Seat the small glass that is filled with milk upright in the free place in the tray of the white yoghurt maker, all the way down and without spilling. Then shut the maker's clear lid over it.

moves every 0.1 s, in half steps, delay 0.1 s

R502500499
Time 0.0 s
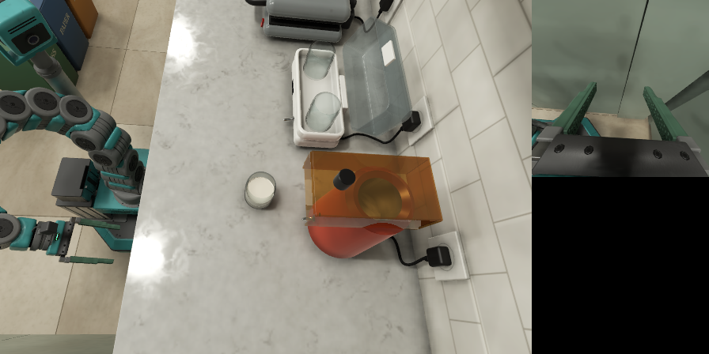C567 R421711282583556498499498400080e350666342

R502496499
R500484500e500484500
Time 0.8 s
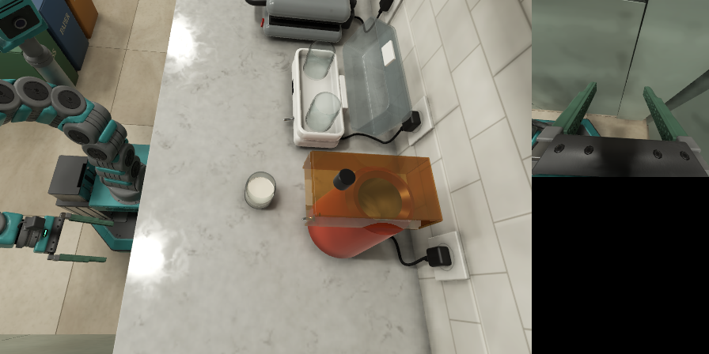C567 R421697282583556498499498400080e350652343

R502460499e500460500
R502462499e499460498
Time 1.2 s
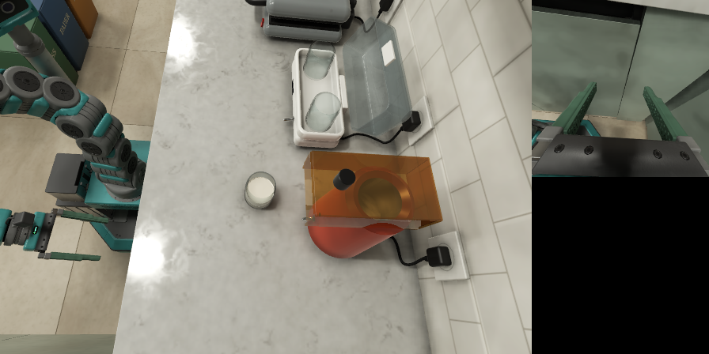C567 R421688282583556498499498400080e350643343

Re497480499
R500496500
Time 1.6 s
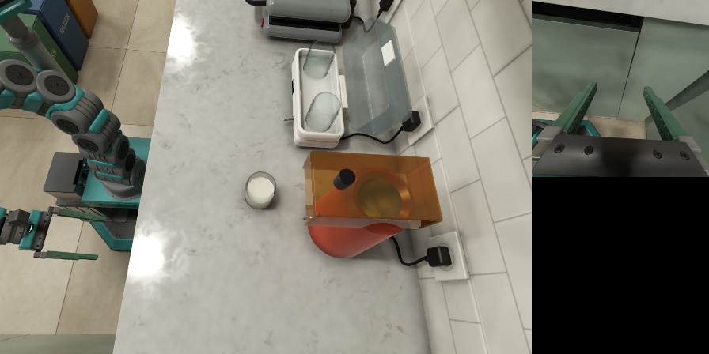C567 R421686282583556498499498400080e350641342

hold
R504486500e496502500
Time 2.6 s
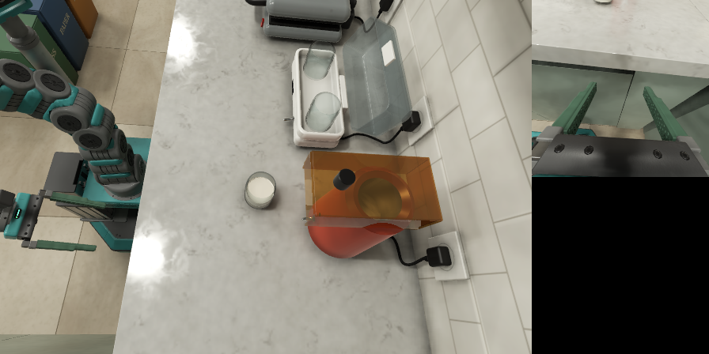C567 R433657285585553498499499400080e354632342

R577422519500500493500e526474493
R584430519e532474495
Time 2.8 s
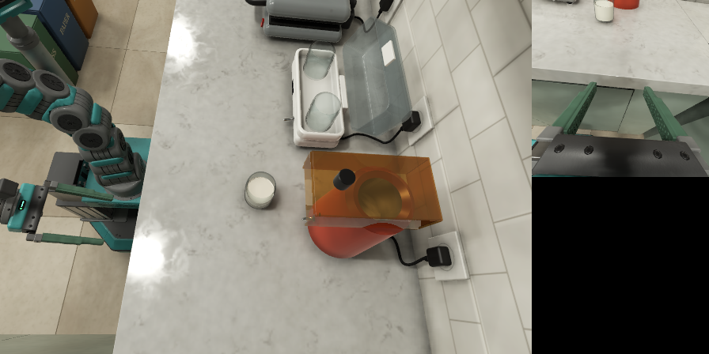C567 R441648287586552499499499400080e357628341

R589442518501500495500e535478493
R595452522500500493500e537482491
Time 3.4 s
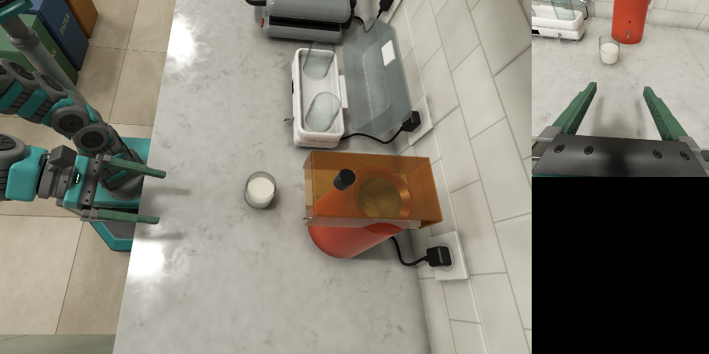C567 R472634295588548498498499400080e374620340

R606486524501500495500
R603490524500500493500
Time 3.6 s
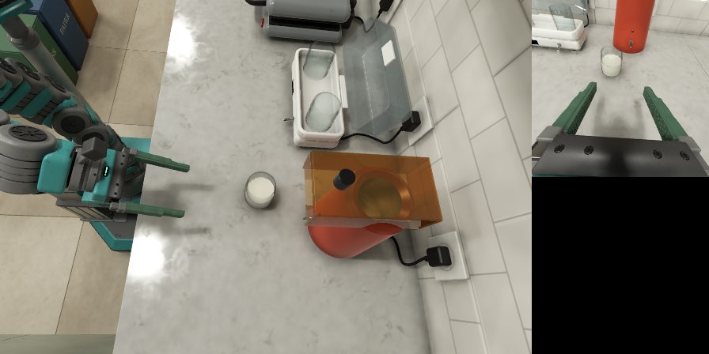C567 R483632298588547499499500400080e382618340

R601494523
R592500521
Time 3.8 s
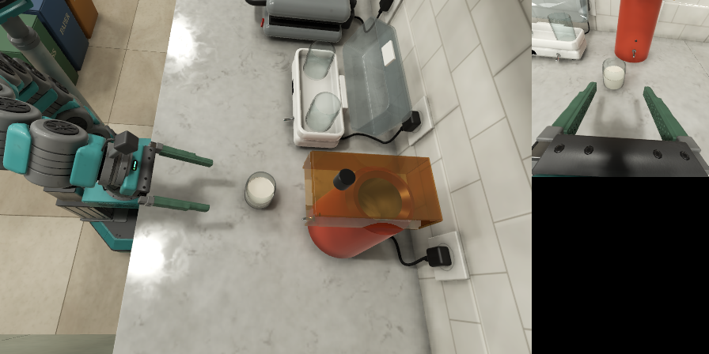C567 R494632300589546499499500400080e389617340

R579502515500502496500
R556502511
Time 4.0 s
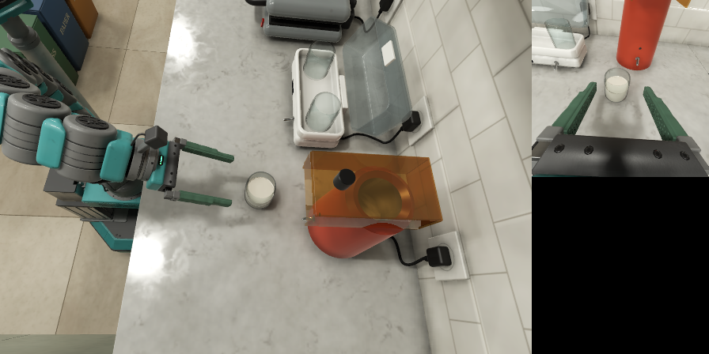C567 R503632302589545499499500400080e395616340

R532502506
R514500501501500497500
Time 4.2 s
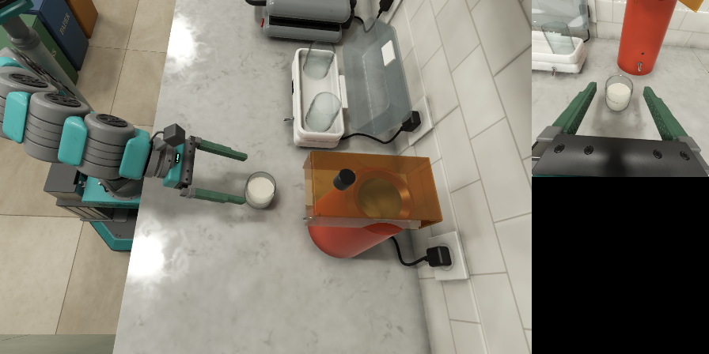C567 R507632303589545498498500400080e398616341

hold
hold
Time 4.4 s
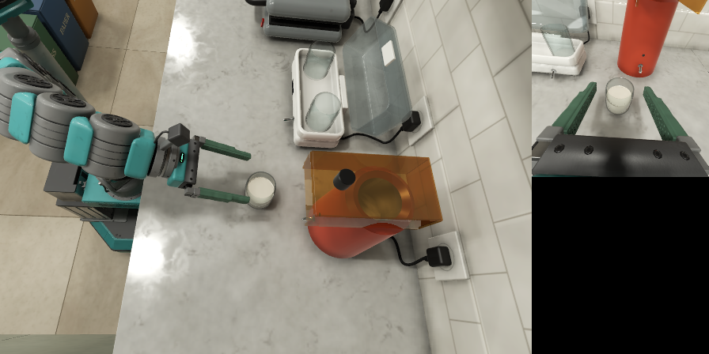C567 R507632303590544499498500400080e398616340

R500500500
hold
R506506499
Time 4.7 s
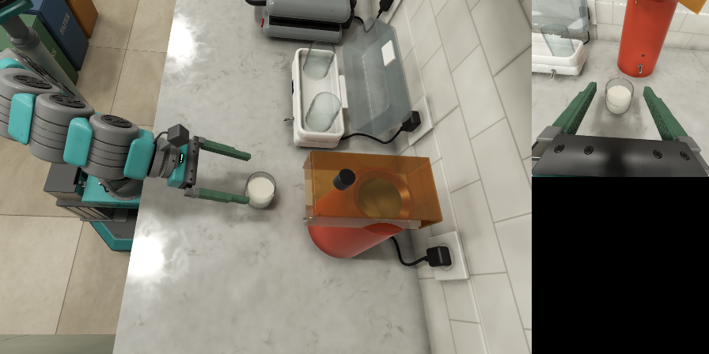C567 R507632303590544499498500400080e398616340

R513514499
R525526499501500497500
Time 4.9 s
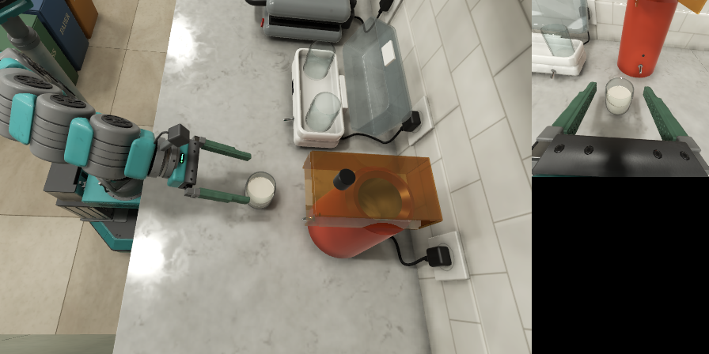C567 R508633303590544499498500400080e399617340

R534536498500500496500
R536536497
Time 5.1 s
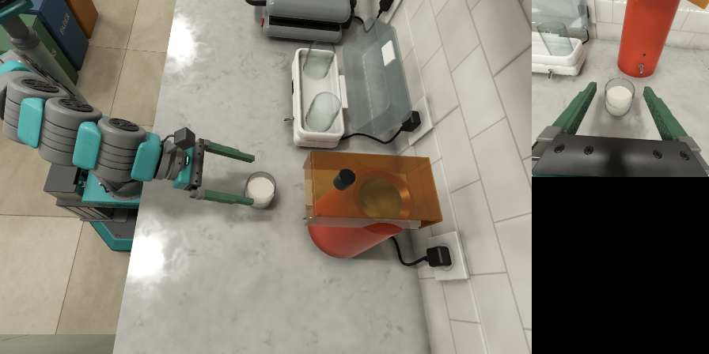C567 R511636303590543499499500400080e400618339

R531532497
R522524498
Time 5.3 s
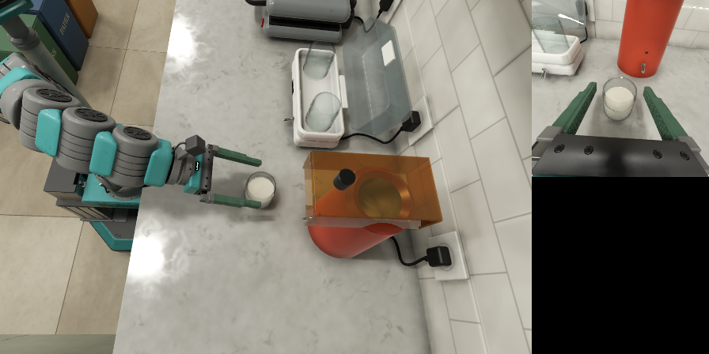C567 R515640303591542499499500400080e402619338

R514518501
R507508500
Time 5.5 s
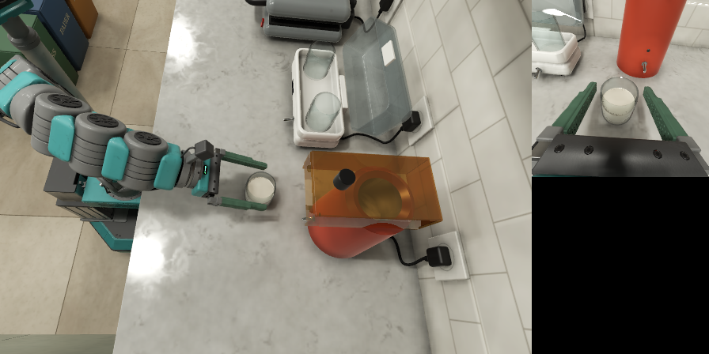C567 R517643303591542499498500400080e403619337

hold
R500498500501500497470
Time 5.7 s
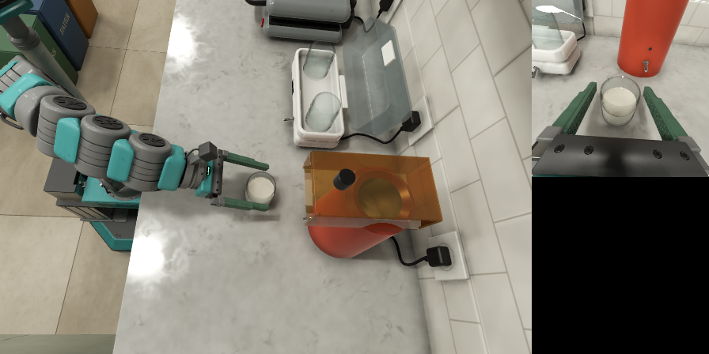C567 R518643303591542499499500400080e404619337

R500500500
R499500498500500500500
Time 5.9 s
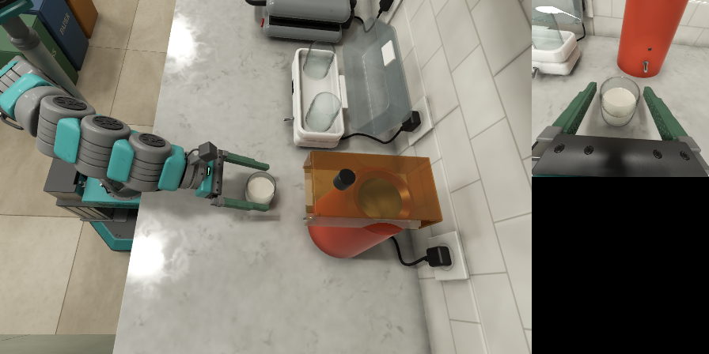C567 R518643303591541499499500400080e403620337

hold
hold
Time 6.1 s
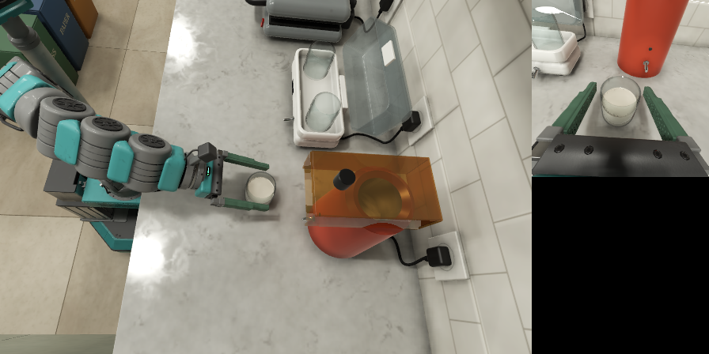C567 R518643303591542499499500400077e403620337

hold
hold
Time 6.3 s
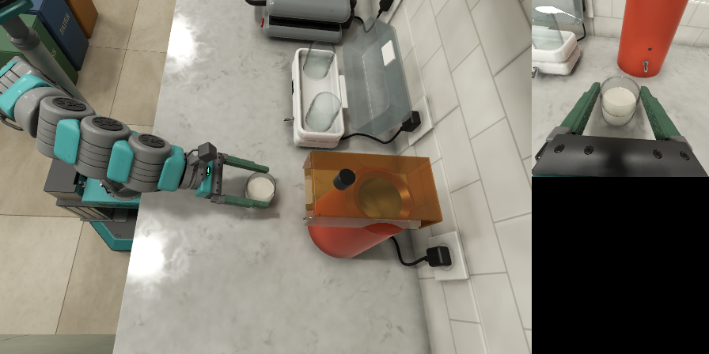C567 R518643303591542499499500400060e403620337

hold
hold
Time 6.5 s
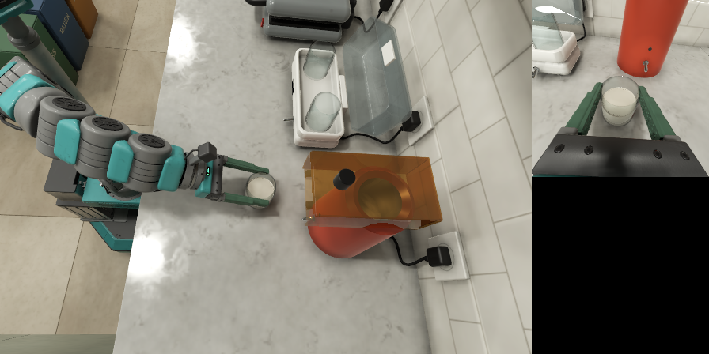C567 R518643303591542499499500400059e403620337

hold
R503492505
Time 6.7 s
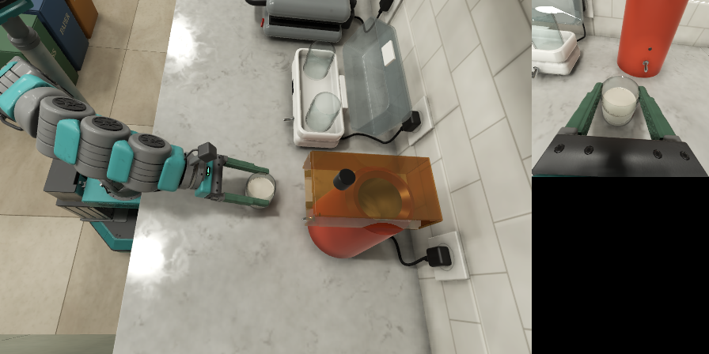C567 R518643303591542499499500400059e403620337

R506484513
R506470525
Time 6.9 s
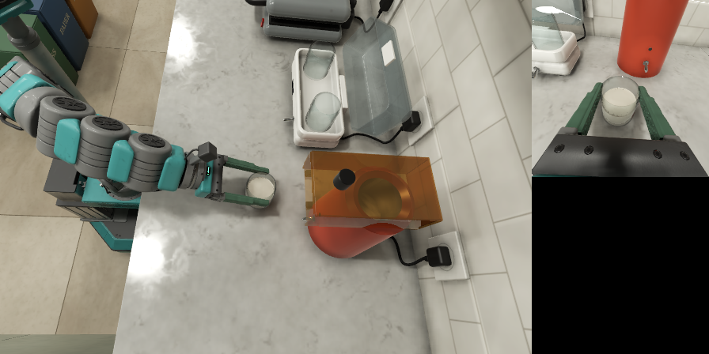C567 R518642304591542499498500400059e404619338

R507460535
R512450551
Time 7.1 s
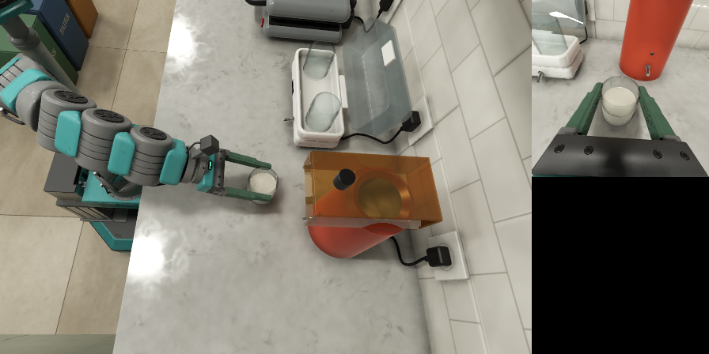C567 R519638308591542498498500400059e405618342

R517442562
R520444572
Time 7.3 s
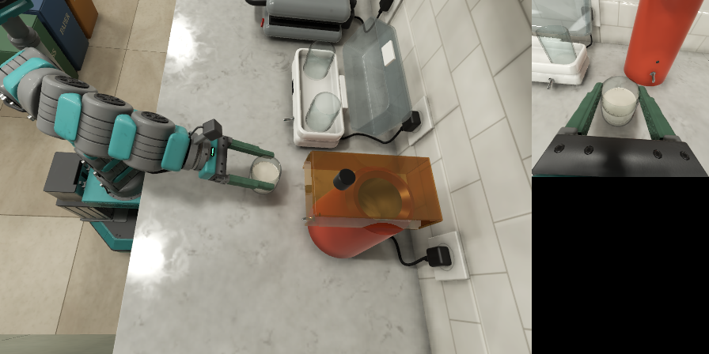C567 R521633313591542498498500400059e407616347

R522456578
R523466584
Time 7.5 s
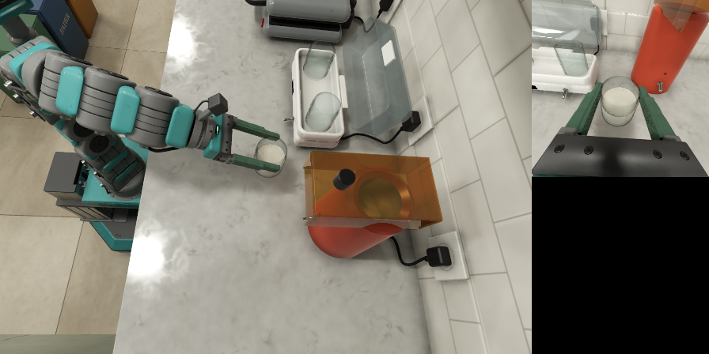C567 R523628321591542498498500400059e410615353

R525474588
R526484589
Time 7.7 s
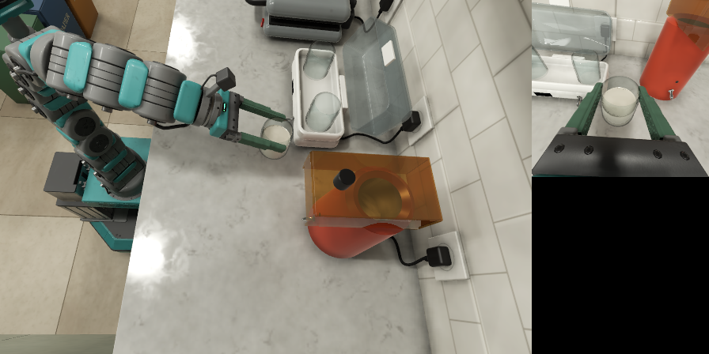C567 R526624331591542498498500400059e412615360

R527490587
R531492582
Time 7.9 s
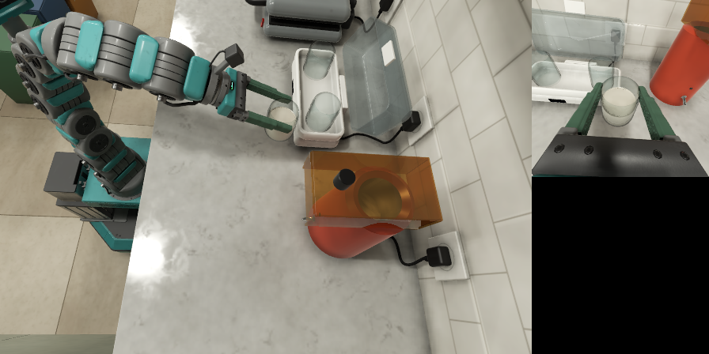C567 R529623341591542498498500400059e414616367

R535494577
R540494569
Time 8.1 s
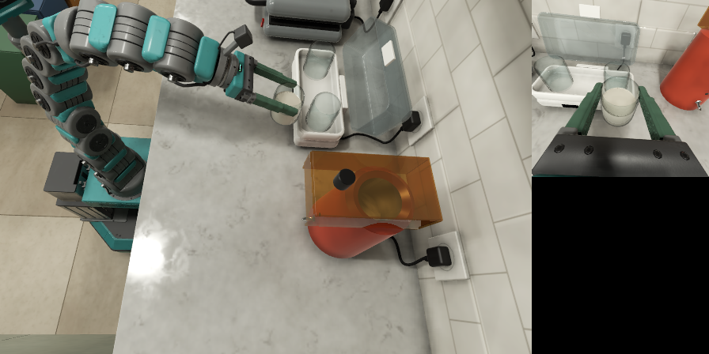C567 R533623350591542498498500400059e418617372

R543494563
R549496550
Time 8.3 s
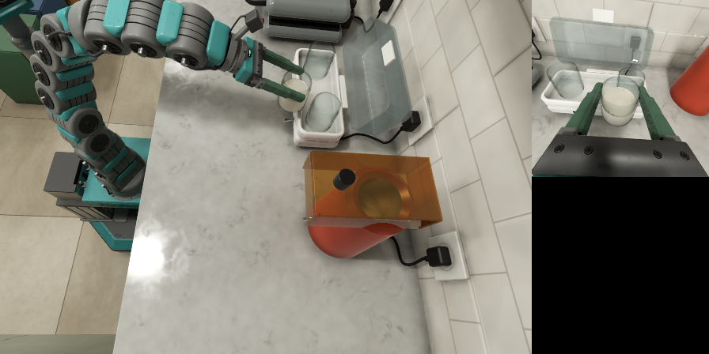C567 R538622358591542498498500400059e422618376

R553496540
R555500525
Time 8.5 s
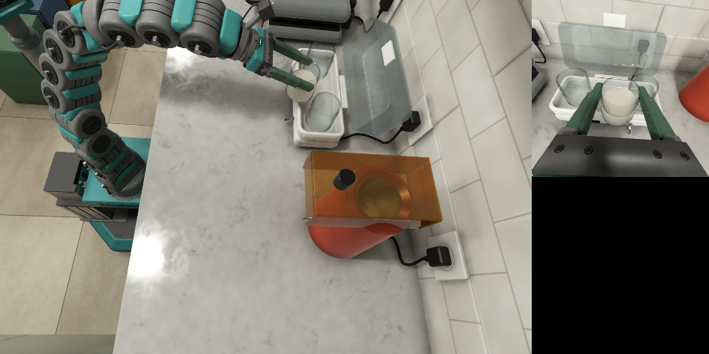C567 R545622365591542498498500400059e428619377

R552498515501500497500
R538498505
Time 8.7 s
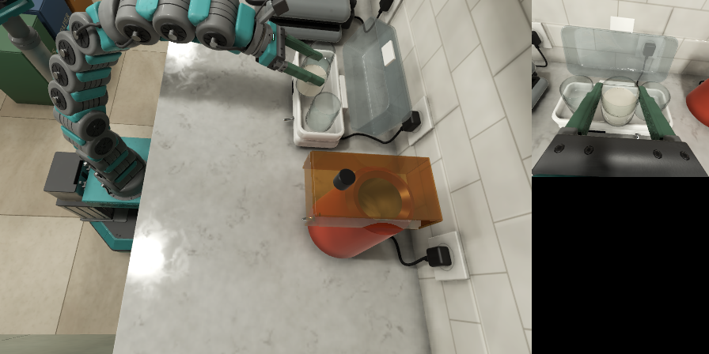C567 R549622367591542498498500400059e433621377

R524498497
R511494495
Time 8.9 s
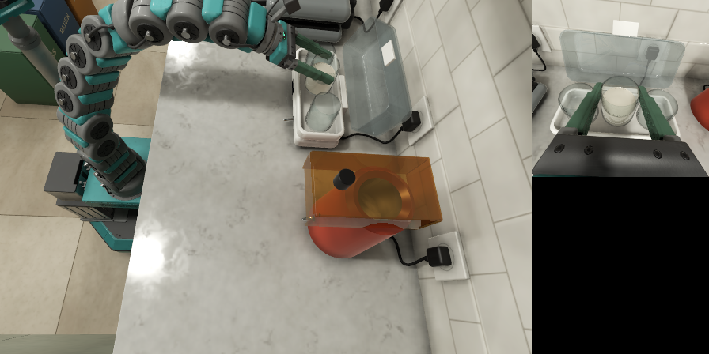C567 R553623367591542498498500400059e436621376

hold
hold
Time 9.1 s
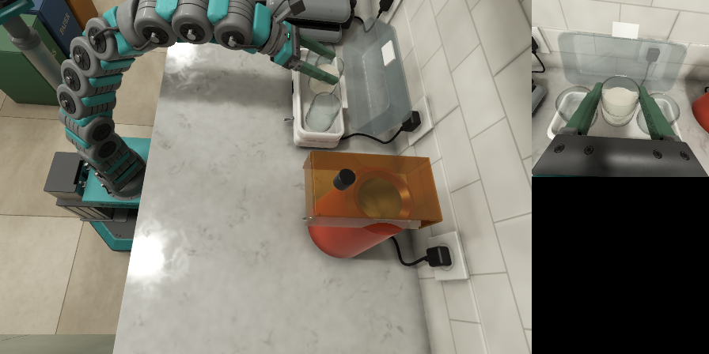C567 R555622367591541498498500400059e437621375

R495498496
hold
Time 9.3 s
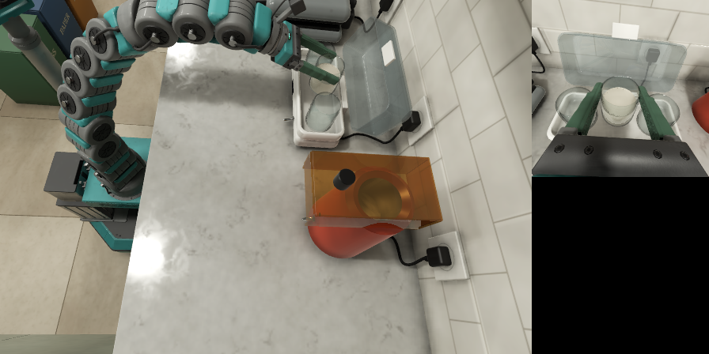C567 R554622367591541498498500400059e437621375

hold
R496502498
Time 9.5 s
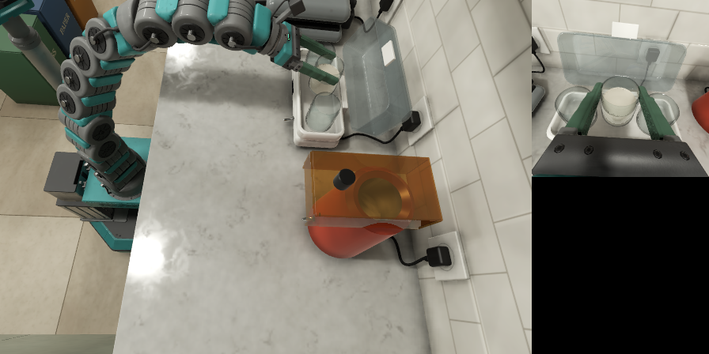C567 R554623367591541498498500400059e436621375

R496510498
R495518499
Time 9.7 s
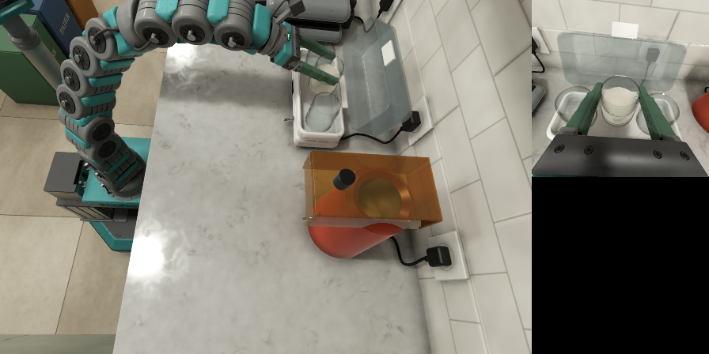C567 R554624367591541498498500400059e436621376

R495526499
R495530496
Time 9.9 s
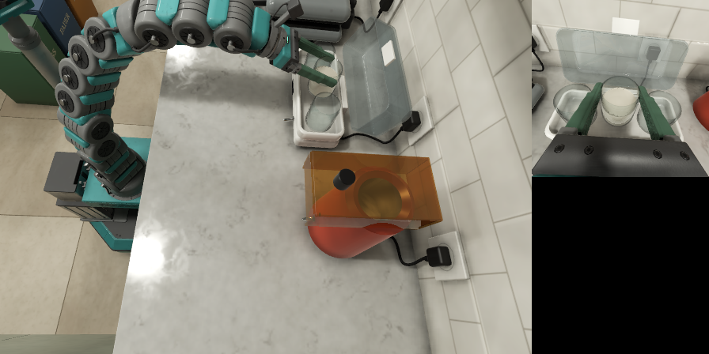C567 R554626367591541498498500400059e434622377

R498528497
R498518497
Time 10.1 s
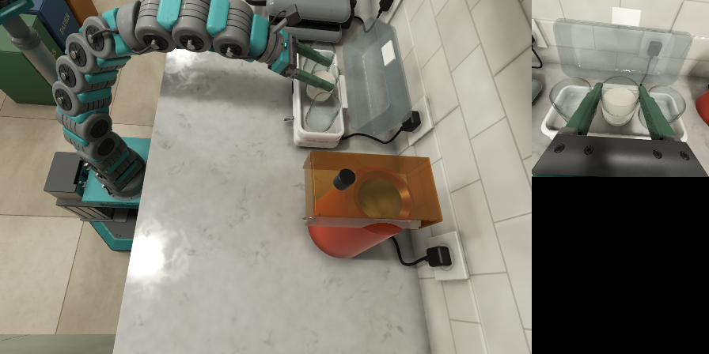C567 R554629367591541499498500400059e434623378

R498510497
hold
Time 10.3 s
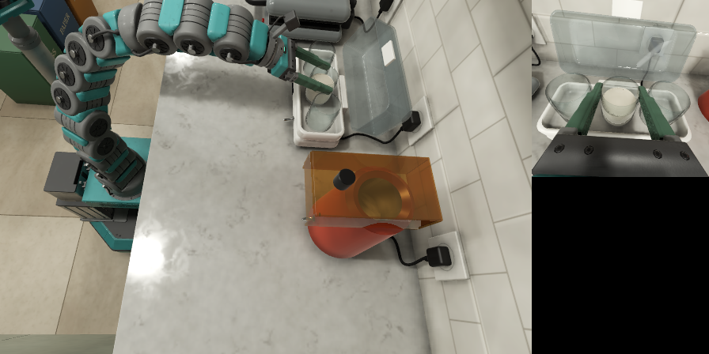C567 R554631367591541498498500400059e433623379

hold
R499504498499500503510
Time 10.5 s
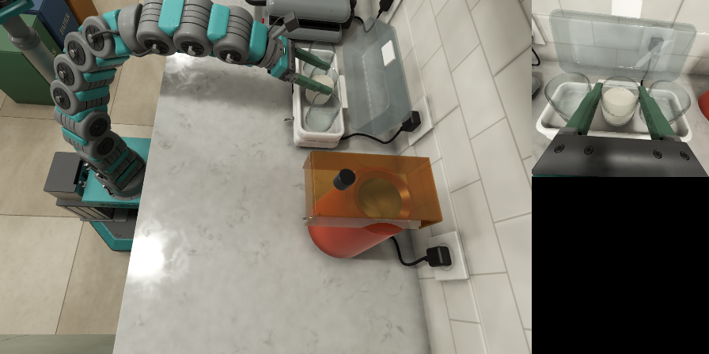C567 R554631367591541498498500400059e433623379

R497504499499500503507
hold
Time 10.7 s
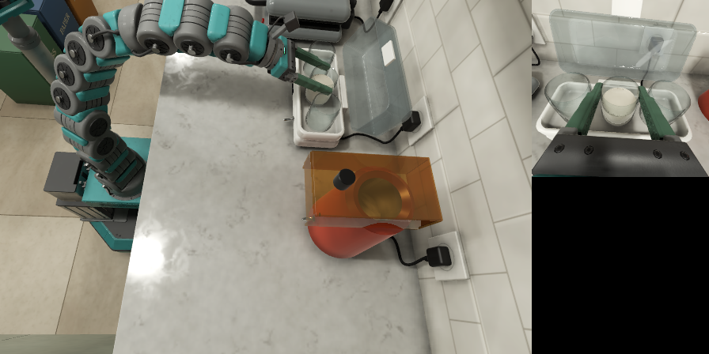C567 R554631367591541498498500400059e434623379

hold
hold
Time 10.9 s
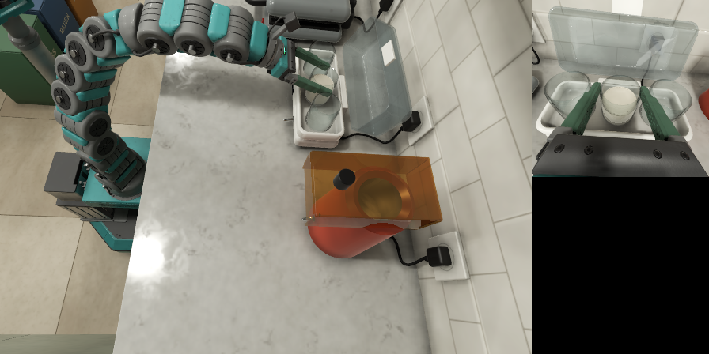C567 R554632367591542498498500400066e434623379

hold
hold
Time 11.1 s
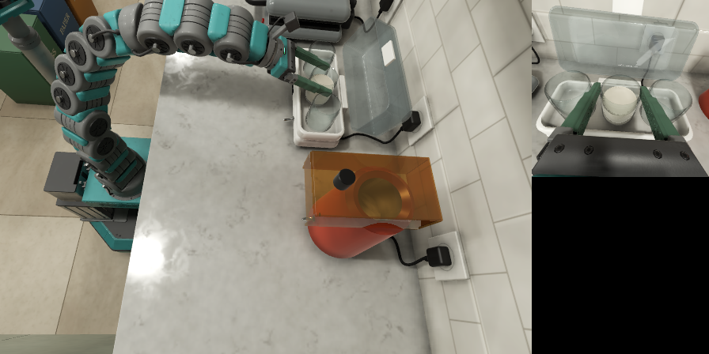C567 R554632367591542498498500400066e434623379

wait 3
R497496495
hold
hold
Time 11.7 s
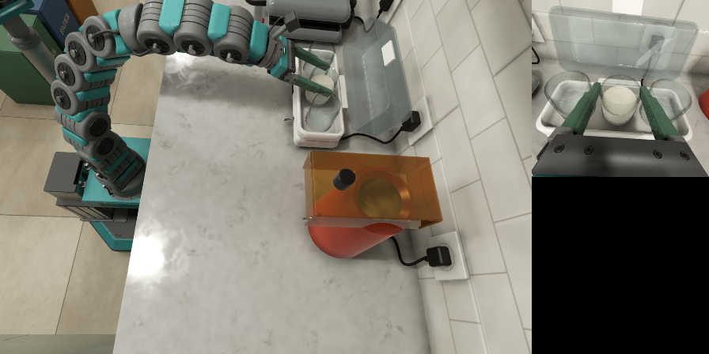C567 R553632367591542498498500400066e434623379

hold
R499488498501500497500
